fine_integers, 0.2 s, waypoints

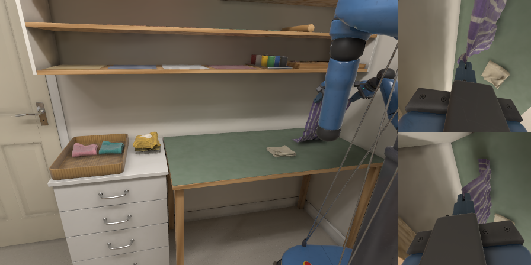R 524 -151 332, 68 16 -72, -70 -16 -70, 3. L 471 91 333, 68 15 -72, -70 -16 -69, 2. Base. Camera -848 753 620, 93 2 -36, 3 -100 2
52443,-15074,33203,-19293,15387,-6200,258,47052,9061,33270,-19300,15459,-6257,212,0,0,0

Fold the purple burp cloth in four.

52132,-15339,33571,-19277,15419,-6255,0,46663,8996,33540,-19302,15424,-6224,0,4,6,4
